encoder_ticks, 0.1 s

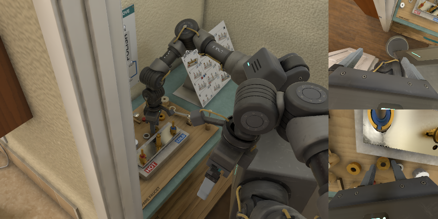R joints 98 42 -125 106 -60 -2 -24, 483 -327 41, 0 0 -100, 7 100 0, 45. L joints 14 144 67 130 -70 78 160, 196 244 554, 21 2 -98, -36 -93 -10, 110. Torso joints 754. Base. Camera 217 658 1129, 16 -70 -69, -98 -21 0
3164,2525,627,3259,1364,2025,1775,45,2212,3681,2810,3532,1249,2932,3868,110,754,0,0,2048

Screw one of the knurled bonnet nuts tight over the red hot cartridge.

3128,2529,655,3244,1355,2006,1760,45,2213,3681,2810,3532,1249,2933,3869,110,753,0,0,2048
